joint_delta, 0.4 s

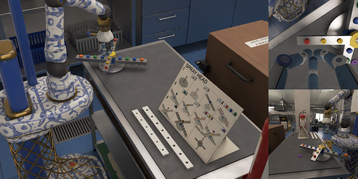R joints -50 2 -27 125 3 53 -7, 361 134 198, 0 3 -100, 88 47 1, 5, tips 0 -11 148, 8 5 149, -9 5 148. Torso joints 578. Base. Camera -191 -1420 1206, 34 72 -61, 91 -43 0

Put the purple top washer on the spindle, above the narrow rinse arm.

R500500500500500500500633t500432500i557533501m442533501
